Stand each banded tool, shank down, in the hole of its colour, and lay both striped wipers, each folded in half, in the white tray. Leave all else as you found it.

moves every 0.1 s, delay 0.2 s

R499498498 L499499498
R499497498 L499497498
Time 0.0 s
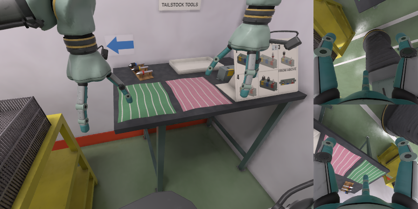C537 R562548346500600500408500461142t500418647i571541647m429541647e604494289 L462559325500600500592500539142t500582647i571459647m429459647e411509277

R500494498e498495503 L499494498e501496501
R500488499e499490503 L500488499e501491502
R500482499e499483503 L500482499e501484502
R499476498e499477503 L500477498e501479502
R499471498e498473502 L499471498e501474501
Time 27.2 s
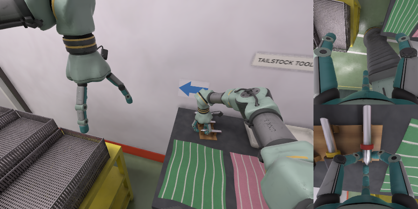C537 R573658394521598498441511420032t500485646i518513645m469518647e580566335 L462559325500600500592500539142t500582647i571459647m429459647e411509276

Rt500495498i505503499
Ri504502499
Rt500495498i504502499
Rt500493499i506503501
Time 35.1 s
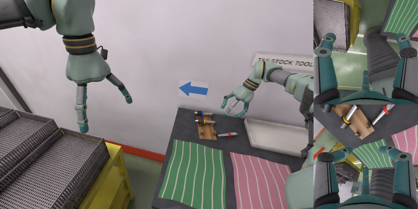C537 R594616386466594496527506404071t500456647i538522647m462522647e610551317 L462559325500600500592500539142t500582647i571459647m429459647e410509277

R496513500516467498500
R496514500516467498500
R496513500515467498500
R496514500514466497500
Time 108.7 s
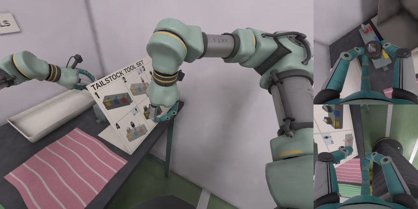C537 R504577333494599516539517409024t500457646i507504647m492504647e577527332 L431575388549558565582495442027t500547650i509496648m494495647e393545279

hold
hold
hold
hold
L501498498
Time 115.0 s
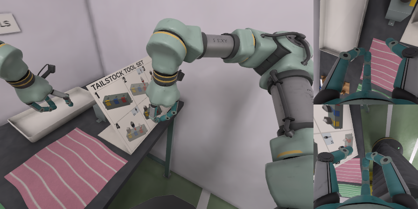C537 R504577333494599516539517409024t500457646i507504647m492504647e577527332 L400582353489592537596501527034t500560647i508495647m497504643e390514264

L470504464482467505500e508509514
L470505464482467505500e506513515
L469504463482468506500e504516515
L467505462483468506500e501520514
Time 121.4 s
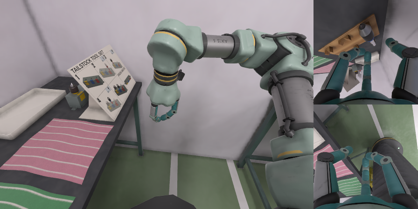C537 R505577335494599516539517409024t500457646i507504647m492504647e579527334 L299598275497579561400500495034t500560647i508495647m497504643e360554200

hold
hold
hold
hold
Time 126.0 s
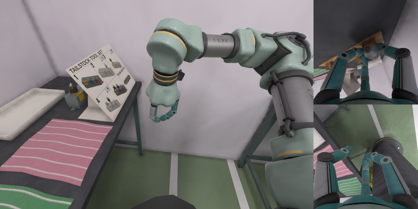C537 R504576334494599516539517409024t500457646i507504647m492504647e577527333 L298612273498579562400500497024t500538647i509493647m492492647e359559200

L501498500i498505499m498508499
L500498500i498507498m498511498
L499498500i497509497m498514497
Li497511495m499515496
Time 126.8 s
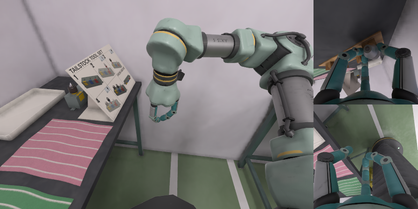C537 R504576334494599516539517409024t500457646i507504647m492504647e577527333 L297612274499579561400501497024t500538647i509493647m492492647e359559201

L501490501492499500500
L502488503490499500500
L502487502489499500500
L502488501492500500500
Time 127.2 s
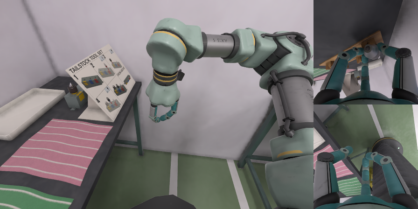C537 R504576334494599516539517409024t500457646i507504647m492504647e577527333 L297611274499582557400500498024t500538647i510494647m492493647e359558204

hold
hold
hold
hold
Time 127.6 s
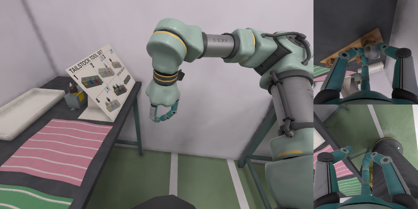C537 R504576334494599516539517409024t500457646i507504647m492504647e577527333 L297608274499587549400500497024t500538647i509494647m492493647e358555209

hold
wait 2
L501496499
hold
hold
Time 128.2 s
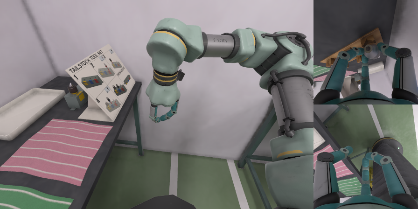C537 R504576334494599516539517409024t500457646i507504647m492504647e577527333 L297608274499587549400501497024t500538647i509494647m492493647e358555209

hold
Lt500489500i499501500m499503500
Lt500488502i498502500m499505500
Li497503500m498507500
Li496507497m498511498
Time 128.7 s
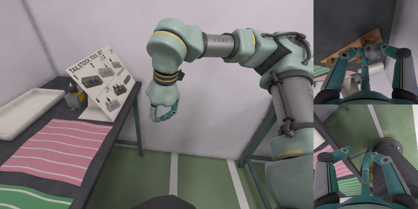C537 R504576334494599516539517409024t500457646i507504647m492504647e577527333 L296608274499587549400501497025t500539647i510494647m492493647e358555209

Lt500488500i495510496m499514497
Li496512494m501516495
Li497513494m502516494
hold
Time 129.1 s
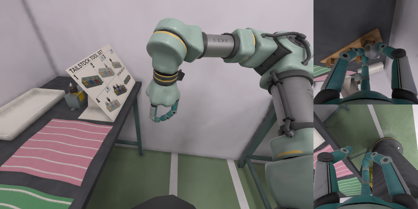C537 R504576334494599516539517409024t500457646i507504647m492504647e577527333 L296608274499587549400500497025t500539651i508493648m490493648e358555209

hold
L503495500497500502500
L503493500495500504500
L503490502492501506500
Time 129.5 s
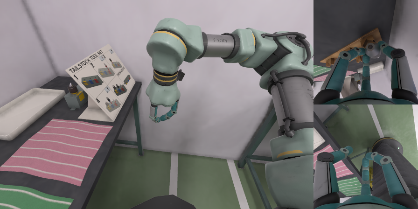C537 R504576334494599516539517409024t500457646i507504647m492504647e577527333 L296608274499587549400500497025t500542653i508497646m490496647e358555209

L503489503489502507500
L503487505486503509500
L504485506484504511500
L504484507482505512500
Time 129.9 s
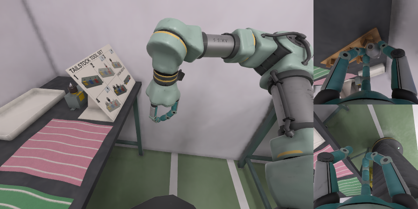C537 R504576334494599516539517409024t500457646i507504647m492504647e577527333 L297606275495591542400495498025t500542653i508497646m490496647e358553210

L504483508482506513500
L503484508482507514500
L503485507483508515500
L503486507484509515500
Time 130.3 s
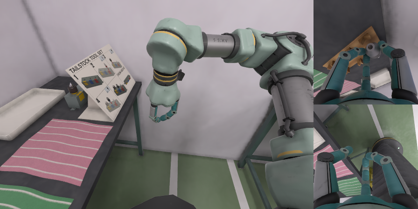C537 R504576334494599516539517409024t500457646i507504647m492504647e577527333 L297603276485596524402483505025t500542653i508497646m490496647e359548215

L503487506485510515500
L503488506485511515500
L503488507486512515500i502497502m503498500
L503489507486513514500i503495503m504497500
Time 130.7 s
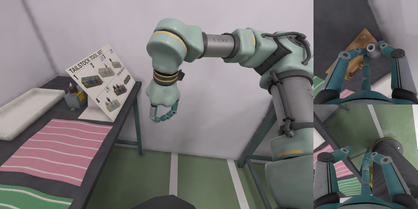C537 R504576334494599516539517409024t500457646i507504647m492504647e577527332 L297599278470595508407469519025t500542653i507497645m490496647e360545218

L503489507487513514500t500485498i504495503m505498499
L503489506487514514500t500489499i503502501m505505497
L503490506487514513500t500490500i501510498m505512495
L502489506486515513500t500490500i498515496m504518494
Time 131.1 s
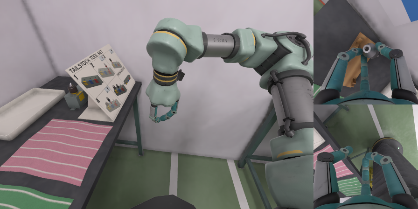C537 R504576334494599516539517409024t500457646i507504647m492504647e577527332 L296596280456590499417459538027t500535652i510488649m492488648e360542221

L502488506486515512500
L502487506487516512500e502491508
L502486507487516511500i497508497m500506498
L501484508487517510500t500485499m500508497
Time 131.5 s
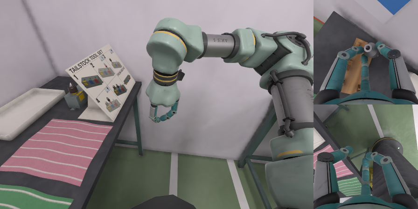C537 R504576334494599516539517409024t500457646i507504647m492504647e577527332 L296594283442582494431456557026t500538654i512494649m491492648e361540222

L501483508486517509500m501510496
L501482509487518507500t500487500m505514494
L502482510487519505500m509517491
L502482511488520503500i497505498
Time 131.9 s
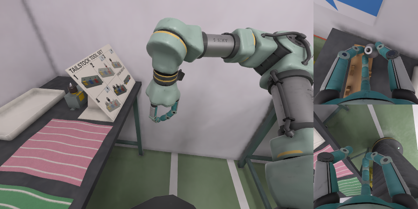C537 R504576333494599516539517409024t500457646i507504647m492504647e577527332 L296590285432573494449459576027t500536655i512495648m487491648e361537223

L502483512488521501500
L502483512489521499500
L501483513489521498500
L502484513490522498500
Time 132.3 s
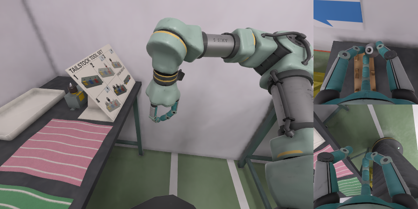C537 R504576333494599516539517409024t500457646i507504647m492504647e577527332 L295585289428570499469470590027t500537656i512496648m487493648e362535223

L502484513490522499500
L504484514491523499500
L506484514491523500500i498505498
L509485515493523500500t500486499i498506498
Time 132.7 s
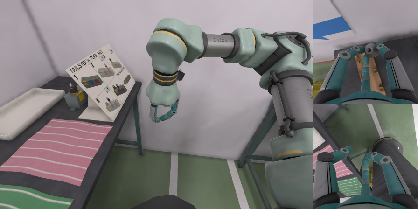C537 R504576333494599516539517409024t500457646i507504647m492504647e577527332 L295581294431572507492483598027t500538656i512496648m486494648e363533223

L511485515494524501500i498507497
L514486515496524501500
L516486516497524502500t500485499i497504498m510513492
L518488516499524503500
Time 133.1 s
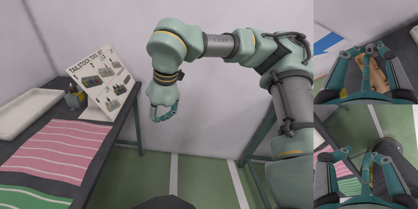C537 R504576333494599516539517409024t500457646i507504647m492504647e577527332 L297577299435574518518492598028t500539657i512498647m486495647e363532223

L521488517501525504500
L522489516502525504500
L524490517502525503500
L524490517503524503500
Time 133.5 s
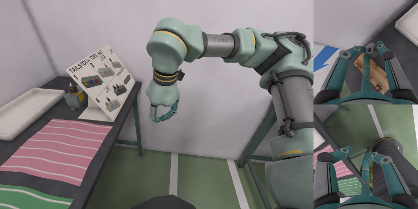C537 R504576333494599516539517409024t500457646i507504647m492504647e577527332 L302574306440572534545496589028t500539657i512498647m486495647e362532219

L525491518503524503500
L525491519503524503500
L526492519503525502500
L526492520503525502500
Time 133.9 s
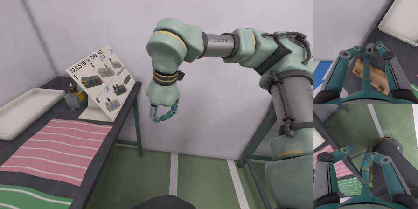C537 R504576334494599516539517409024t500457646i507504647m492504647e577527332 L310571312449569551568496573028t500539657i512498647m486495647e361534214

L526493520504525502500
L526493521504524502500
L527494522503524501500
L528494523503525501500
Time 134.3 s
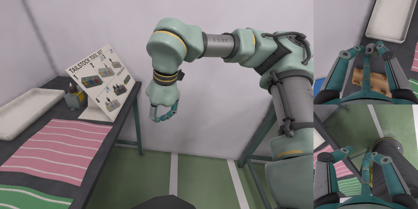C537 R504576334494599516539517409024t500457646i507504647m492504647e577527332 L318570319464567565586496551028t500539657i512498647m486495647e360536213

L530494524503525500500
L531494526503525500500
L531493527502525500500
L531494528502524501500
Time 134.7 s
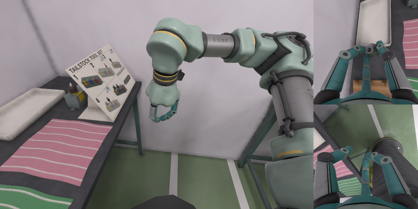C537 R504576334494599516539517409024t500457646i507504647m492504647e577527332 L327569328483564575597496525028t500539657i512498647m486495647e360538216

L531494528502524500500
L529494525502521500500
L526494522501519500500
L521495517501515500500
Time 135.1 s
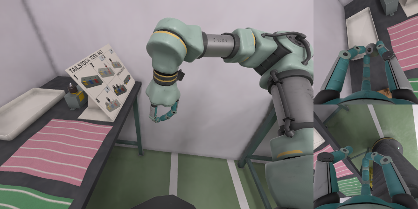C537 R504576333494599516539517409024t500457646i507504647m492504647e577527332 L338568337504563578600496497028t500539657i512498647m486495647e361540226

L516495512501511500500
L511496506
hold
hold
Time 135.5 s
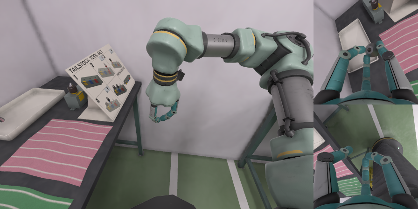C537 R504576333494599516539517409024t500457646i507504647m492504647e577527332 L345567344519562576598496478028t500539657i512498647m486495647e364540235

hold
hold
hold
L502496499498501502500
L503495500495501504500e507489512
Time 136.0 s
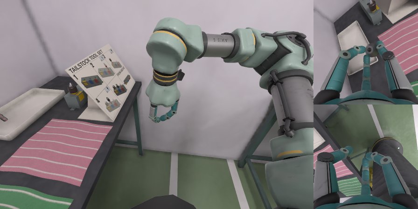C537 R504576333494599516539517409024t500457646i507504647m492504647e577527332 L346567345521562576597497476028t500539657i512498647m486495647e364541236

L505494500493502508500e508484514
L506494500492501510500
L506493499492501510500
L505494499493501508500
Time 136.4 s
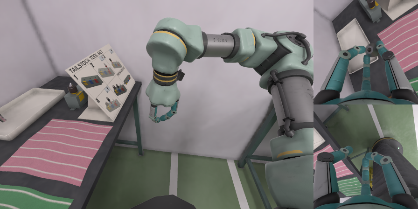C537 R504576333494599516539517409024t500457646i507504647m492504647e577527332 L347567345518567572597501475028t500539657i512498647m486495647e365538238

L504495499495501505500
hold
hold
hold
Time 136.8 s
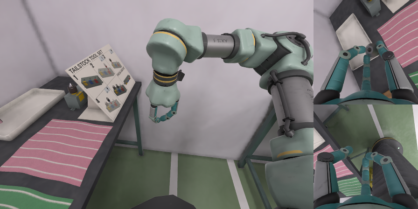C537 R504577333494599516539517409024t500457646i507504647m492504647e577527332 L347566345513573567596507474028t500539657i512499647m486495647e367534240

hold
hold
hold
L503497498
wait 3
B502497500
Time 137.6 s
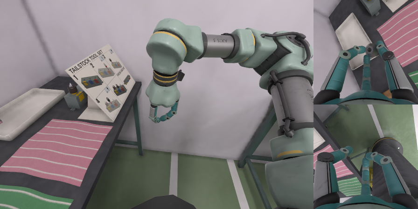C537 R504577333494599516539517409024t500457646i507504647m492504647e577527332 L348566345513574567596507473028t500539657i512499647m486495647e367533240

B509489499
B518477498
B526465496
B532456495
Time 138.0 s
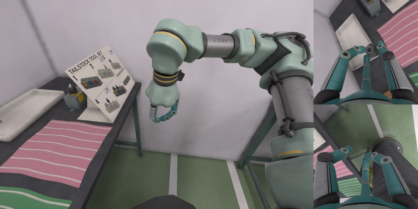C537 R504576334494598517539518409024t500457646i507504647m492504647e578527333 L348566345513573567596507474028t500539657i512499647m486495647e368533241

B536451495
B537451496
B534455496
B528463496
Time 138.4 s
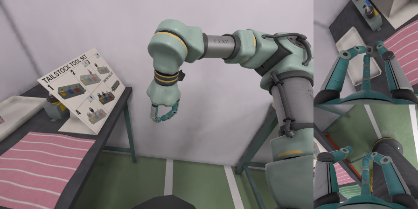C537 R504577334494599516538517409024t500457646i507504647m492504647e576527329 L348566345513574566596508473028t500539657i512499647m486495647e366533238

B520473497
B511485499
B507495499
B511500499
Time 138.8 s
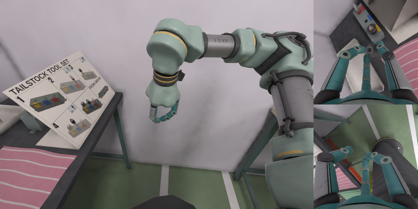C537 R504577332493599516539517409024t500457646i507504647m492504647e576527330 L347566344512574566596508473027t500539657i512499647m486495647e366533237

B520499498
B531498498
B540496497
B546496497
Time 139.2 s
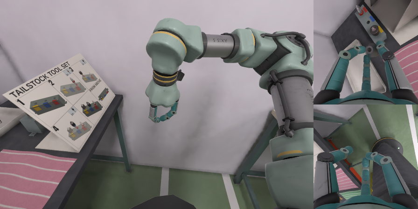C537 R504576334494598517539518409024t500457646i507504647m492504647e577527334 L347566345513573567596508474028t500539657i512499647m486496647e368533241

B549495496
B550496496
B548496497
B543497497
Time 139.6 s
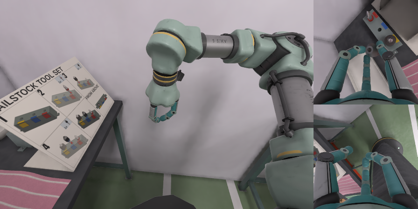C537 R504577333494599516538517409024t500457646i507504647m492504647e578527329 L348567345513574566596507473028t500539657i512499647m486496647e368533238

B537497497
B528498498
B518498499
hold
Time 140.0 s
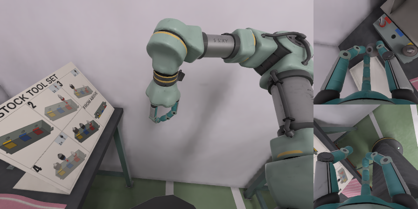C537 R504577333494599516539517409024t500457646i507504647m492504647e578527330 L348566344513574566596507473028t500539657i512499647m486496647e368533237

hold
hold
hold
hold
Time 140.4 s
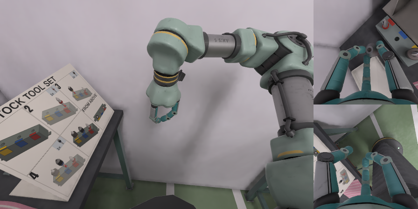C537 R504576333494598516539517409024t500457646i507504647m492504647e577527332 L348566344513573567596508473028t500539657i512499647m486496647e367533239

hold
hold
hold
hold
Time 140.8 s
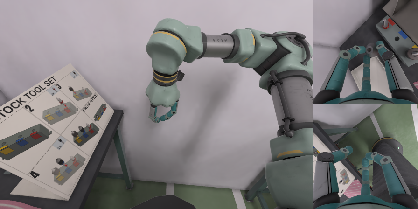C537 R504577333494599516539517409024t500457646i507504647m492504647e577527332 L348566345513574566596507473028t500539657i512499647m486496647e367533240

hold
hold
hold
hold
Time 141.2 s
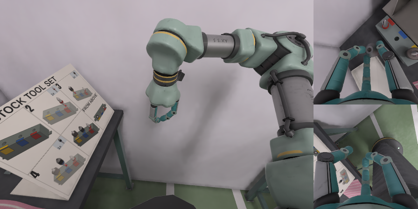C537 R504577333494599516539517409024t500457646i507504647m492504647e577527332 L347566345513573567596508473028t500539657i512499647m486496647e367533240

L510498498500501500500
L519499498500502500500
L529501498500503500500
L535502498500504500500
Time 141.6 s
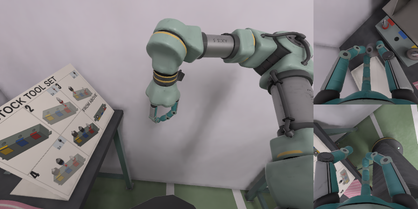C537 R504577333494599516539517409024t500457646i507504647m492504647e577527332 L349566345513574566596508473028t500539657i512499647m486496647e367533240

L538503499500504500500
L540503499500505500500
L538503499500505500500
L535504498500504500500
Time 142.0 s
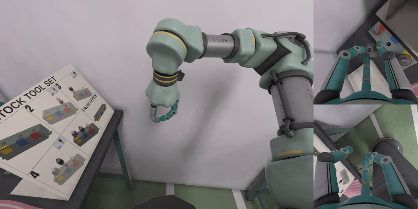C537 R504577333494599516539517409024t500457646i507504647m492504647e577527332 L359568345515574566595508469028t500539657i512499647m486496647e366533237

L526506498
L517508498
L509506498500501500500
hold
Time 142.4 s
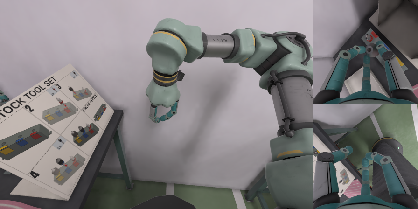C537 R504577333494599516539517409024t500457646i507504647m492504647e577527332 L370571345518574565593508465028t500539657i512499647m486496647e365533236

hold
hold
L502498498
L503499498
L503500498
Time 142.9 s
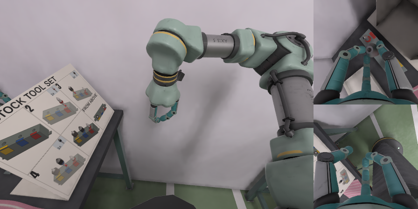C537 R504577333494599516539517409024t500457646i507504647m492504647e577527332 L371572345518574565593508464028t500539657i512499647m486496647e365534235

L502501498
L502502498
L501503499
L502503499
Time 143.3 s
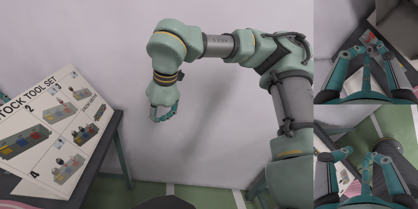C537 R504577333494599516539517409024t500457646i507504647m492504647e577527332 L371573344518574565593508464028t500539657i512499647m486496647e365535235

L501504499
L502504499
L501504498
L502502498
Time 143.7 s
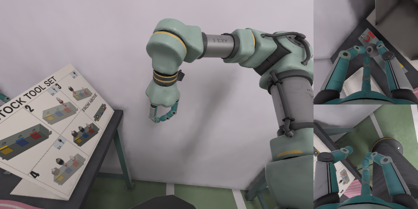C537 R504577333494599516539517409024t500457646i507504647m492504647e577527332 L371576344518574565593508464028t500539657i512499647m486496647e365536235

L501500498
hold
hold
hold
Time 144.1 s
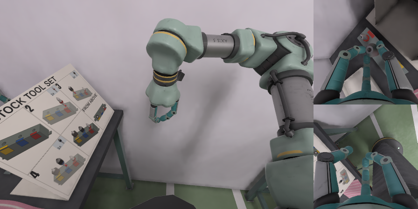C537 R504577333494599516539517409024t500457646i507504647m492504647e577527332 L371577344518574565593508464028t500539657i512499647m486496647e364537235

hold
hold
hold
L501497499
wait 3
L502501498
L502506498
L502511498
L502514498
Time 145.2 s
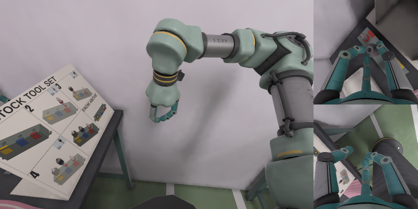C537 R504577333494599516539517409024t500457646i507504647m492504647e577527332 L371578344518574565593508464028t500539657i512499647m486496647e364537235

L502516499
L501517498
L501517498
L501515498
